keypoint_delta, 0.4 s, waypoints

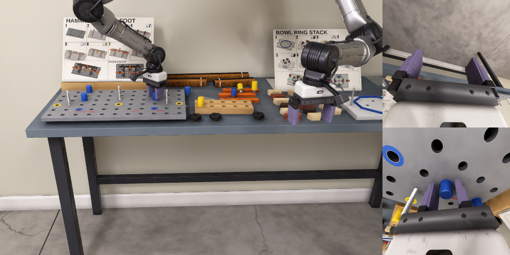R -150 537 1430, 0 100 0, -73 0 68, 37. L 334 414 918, 0 100 0, -98 0 -20, 94. Base. Camera 593, 0 44 90, 100 0 0

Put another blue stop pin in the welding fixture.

R531469530500500491503500510 B500500500
